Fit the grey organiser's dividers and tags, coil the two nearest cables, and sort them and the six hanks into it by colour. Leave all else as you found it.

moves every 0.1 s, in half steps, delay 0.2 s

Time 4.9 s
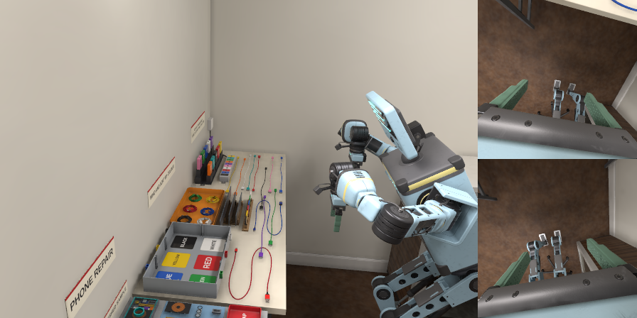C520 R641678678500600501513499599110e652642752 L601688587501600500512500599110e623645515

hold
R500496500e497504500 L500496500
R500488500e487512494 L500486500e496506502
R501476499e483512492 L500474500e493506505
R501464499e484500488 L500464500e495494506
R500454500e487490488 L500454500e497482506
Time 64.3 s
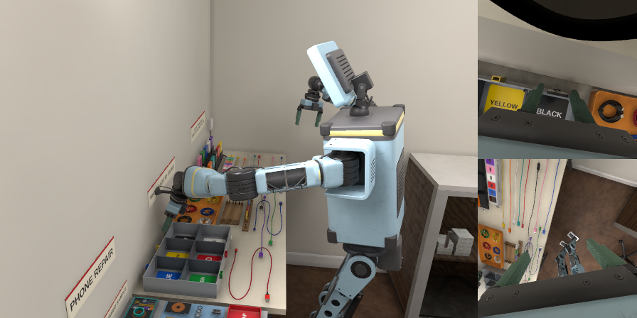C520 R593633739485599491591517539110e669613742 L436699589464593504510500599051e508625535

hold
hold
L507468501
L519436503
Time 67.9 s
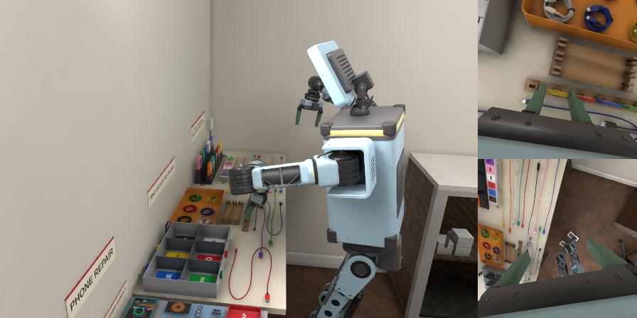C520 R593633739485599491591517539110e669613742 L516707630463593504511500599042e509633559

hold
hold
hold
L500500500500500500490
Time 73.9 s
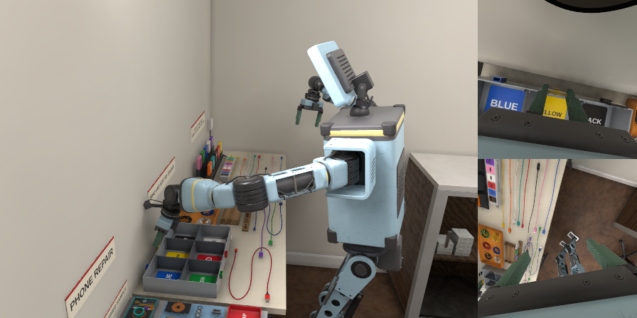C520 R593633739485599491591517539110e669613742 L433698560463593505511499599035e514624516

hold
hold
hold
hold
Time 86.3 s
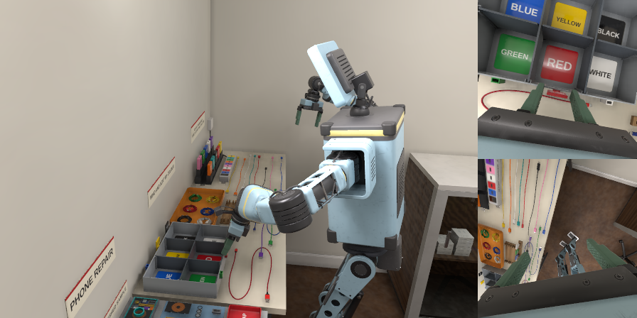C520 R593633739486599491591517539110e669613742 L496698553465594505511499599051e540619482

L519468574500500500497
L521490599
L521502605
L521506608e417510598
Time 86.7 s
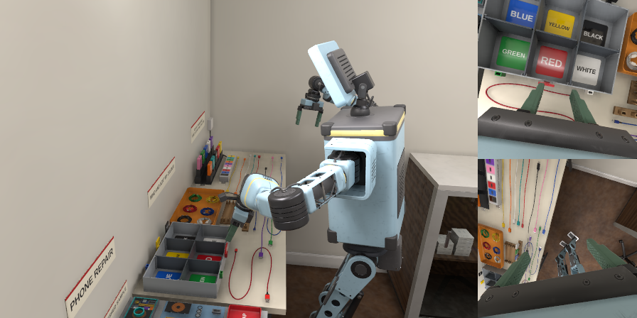C520 R593632739485599491591517539110e669613742 L500687564465593505511499599048e531619490

L521506605
L521506605
L523506606
L520506607
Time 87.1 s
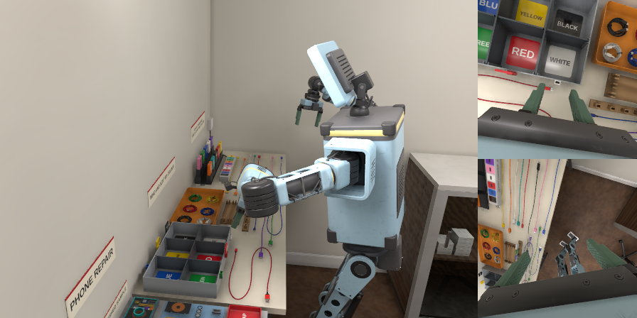C520 R593632739486599491591517539110e669613742 L504688587465593505511499599048e515622512

L520506607500500503497
L523506606e476510619
L523506606e485508615
L521506605
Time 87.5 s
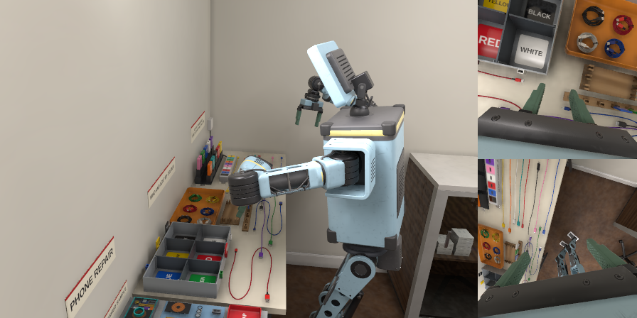C520 R592633739486599491591517539110e669613742 L509690610464593505511499599045e508626537

L522508604
L521504605
L523506606500500500497
L523506606
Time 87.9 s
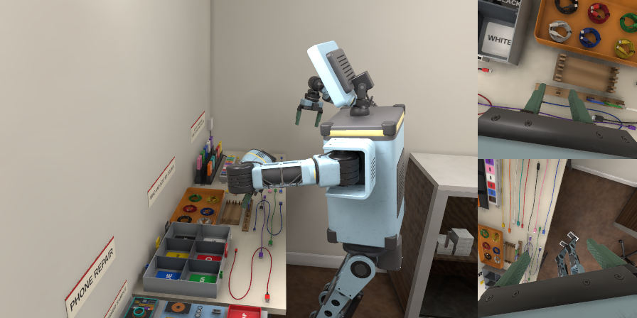C520 R592633739486599491591517539110e669613742 L514691632464593504511500599045e508628561

L521506597
L513504560501500501500
hold
L497498500
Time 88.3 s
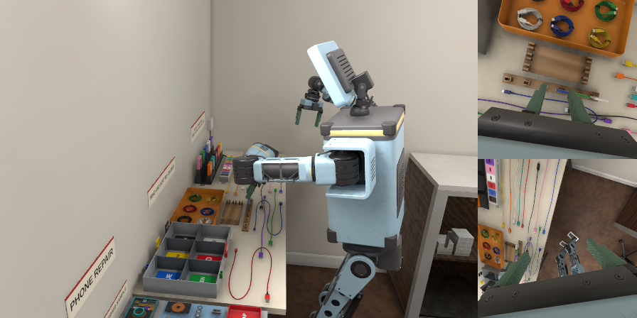C520 R593633739486599491591517539110e669613742 L518693654464593504511500599042e513630580

hold
hold
hold
hold
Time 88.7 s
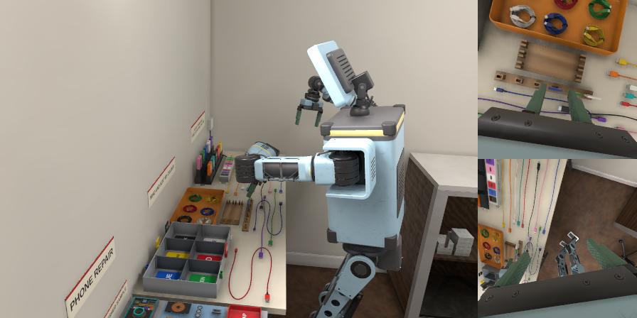C520 R592632739485599491591517539110e669613742 L518692655463593504510500599042e513630580

hold
L500518497
L500534497
L500538497499500501500
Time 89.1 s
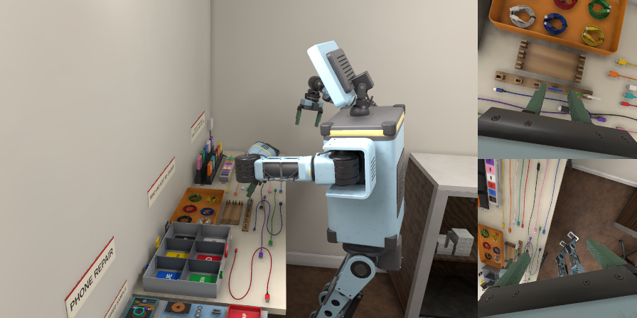C520 R593632739485599491591517539110e669613742 L518693655463593504511499599042e514630580

L501534499
L501532499
L500530500
L500528500
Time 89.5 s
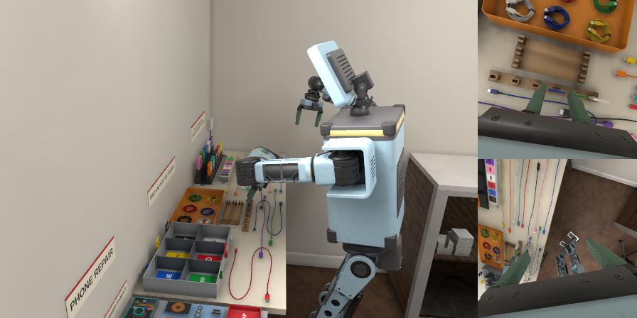C520 R593633739486599491591517539110e669613742 L518701654463593504511500599042e515634581

L500528500
L500518500
L500506500
hold
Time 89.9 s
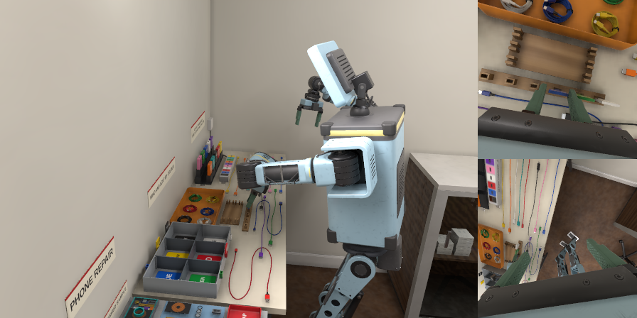C520 R593633739486599491591517539110e669613742 L518707654463593504510500599042e515637581

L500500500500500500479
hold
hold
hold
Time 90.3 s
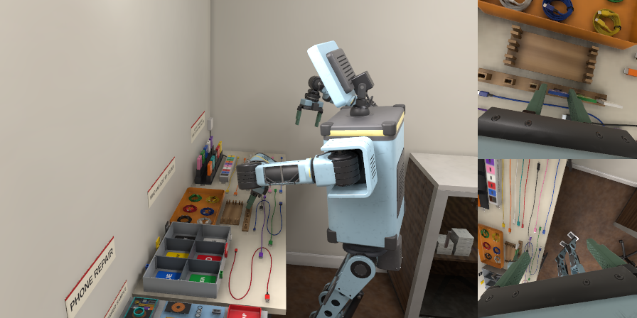C520 R593632739485599491591517539110e669613742 L518707654463593504511500599035e516637581

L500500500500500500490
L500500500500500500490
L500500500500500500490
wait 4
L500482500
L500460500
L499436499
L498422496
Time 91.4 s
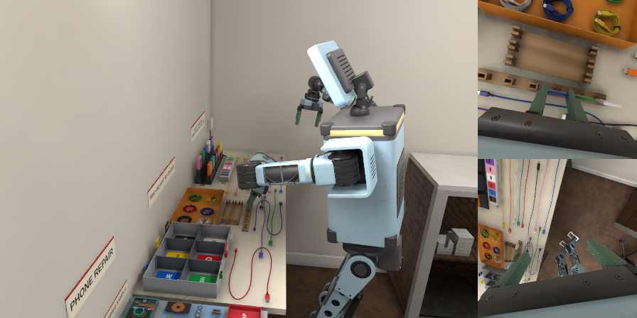C520 R593633739486599491591517539110e669613742 L518704654463593504511500599035e515635581

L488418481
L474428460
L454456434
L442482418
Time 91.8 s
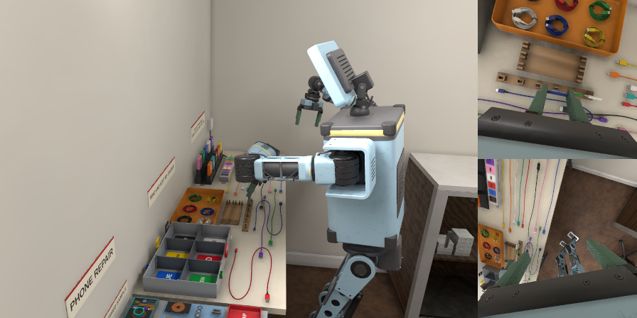C520 R593633739485599491591517539110e669613742 L517688651462593504511500599035e511626575

L436496410
L436498410
L434500409
L436502410
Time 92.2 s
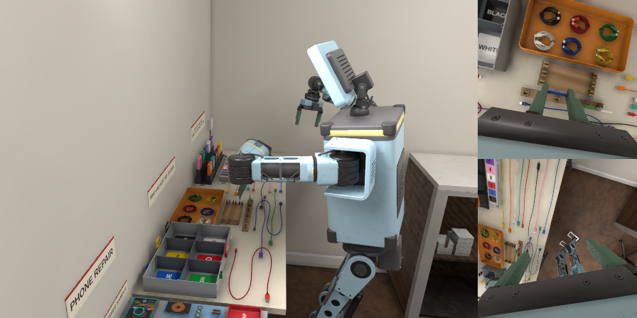C520 R592633739485599491591517539110e669613742 L504684634463593504511500599035e507623555

L436500410
L436500410
L436500410
L436500410
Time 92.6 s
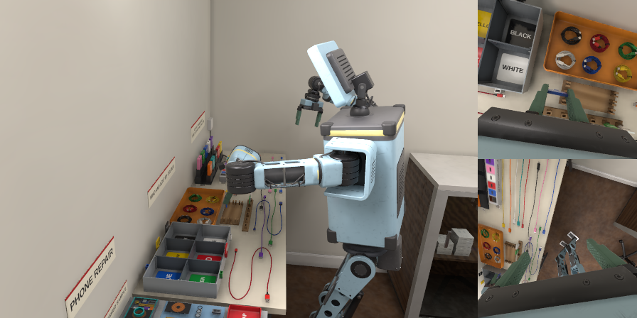C520 R593633739485599491591517539110e669613742 L490684614463593504511500599035e508621534

L434500409
L434500409
L437500408
L439500410
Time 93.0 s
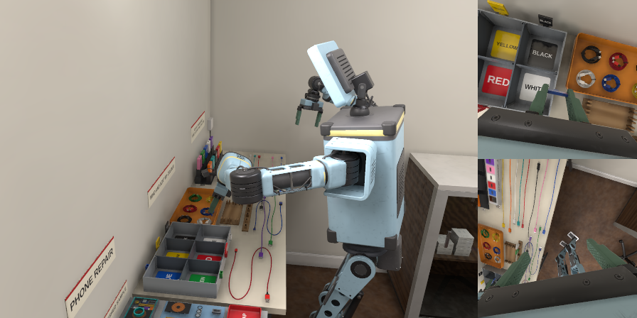C520 R593633739485599491591517539110e669613742 L476684595463593504511500599035e513620516

L437500408
L436500410
L436500410
L436500410
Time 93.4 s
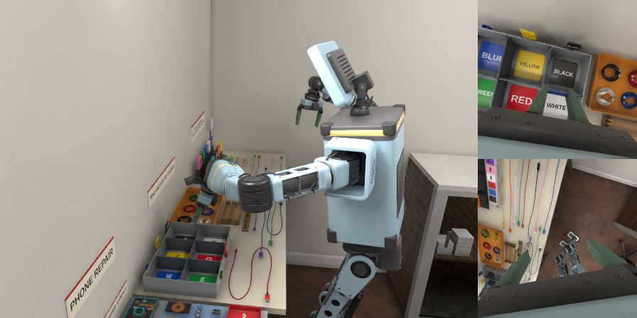C520 R593633739485599491591517539110e669613742 L462684575463593504511500599035e519620505

L437500408
L437500408e512492484
L439500410
L437498411500500500500
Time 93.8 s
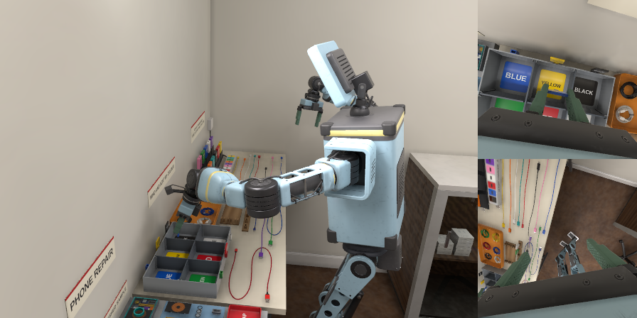C520 R593633739485599491591517539110e669613742 L448684556463593504511500599035e523619500

L440508414
L444514422
L457530443
L474542463
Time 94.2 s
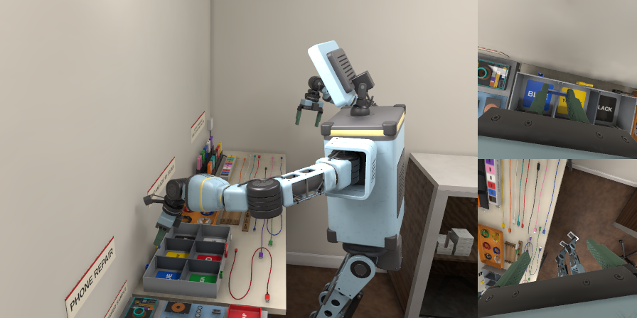C520 R593633739486599491591517539110e669613742 L435685537463593504511500599035e522620500

L489532485
L498512496
L500500500
hold
